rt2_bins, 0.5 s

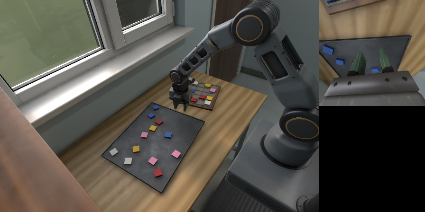R 506 16 80, 0 0 -100, -96 -27 0, 37. Base. Camera 106 545 689, 54 -51 -67, -75 -66 -9

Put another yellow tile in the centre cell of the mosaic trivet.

0 160 209 122 128 128 127 154 128 128 128
